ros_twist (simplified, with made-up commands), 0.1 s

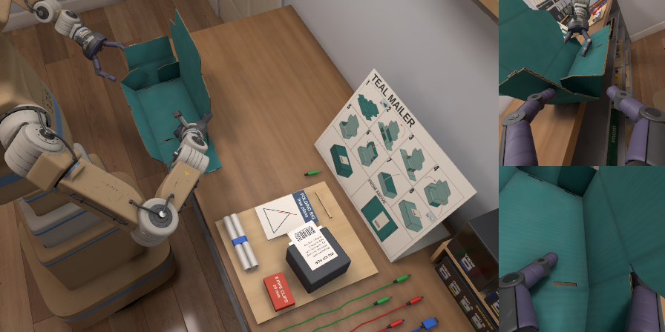R 459 -130 771, 40 77 -49, 89 -21 39, 65, tips 0 -41 145, 0 41 147. L 348 152 820, 32 -91 -27, -83 -13 -54, 70, tips 0 43 146, 0 -44 146. Base. Camera 113 -1004 1910, 29 46 -84, 84 -54 -1

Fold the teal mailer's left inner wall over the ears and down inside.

right_twist: {linear: {x: 0.000, y: 0.000, z: 0.000}, angular: {x: 0.00, y: 0.00, z: 0.00}}
right_gripper: {position: 0.072}
right_thumb: {thumb_x: 0.000, thumb_y: 0.000, thumb_z: 0.000}
right_index: {index_x: 0.000, index_y: 0.000, index_z: 0.000}
left_twist: {linear: {x: -0.027, y: -0.137, z: 0.004}, angular: {x: 0.00, y: 0.00, z: 0.00}}
left_gripper: {position: 0.070}
left_thumb: {thumb_x: 0.000, thumb_y: 0.000, thumb_z: 0.000}
left_index: {index_x: 0.000, index_y: 0.000, index_z: 0.000}
cmd_vel: {linear: {x: 0.000, y: 0.000}, angular: {z: 0.00}}
